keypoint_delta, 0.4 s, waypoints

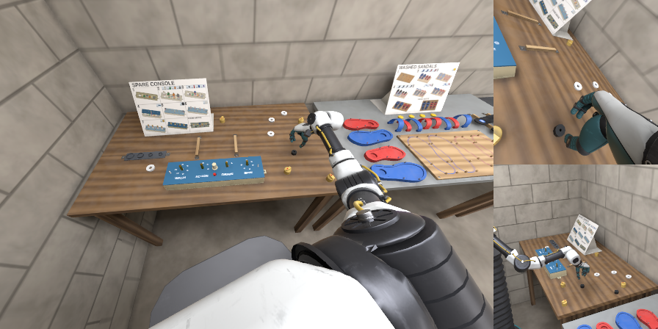R 262 611 615, 0 100 0, -58 0 82, 39, tips 15 20 124, 24 74 126, 6 74 125, -10 40 66, -21 40 59. Base. Head -25 52. Camera 704, 0 79 61, 100 0 0

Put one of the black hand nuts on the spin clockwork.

R503534502498501504503501497t500500500m500500500r500500499l500500500 B500500500 E501500
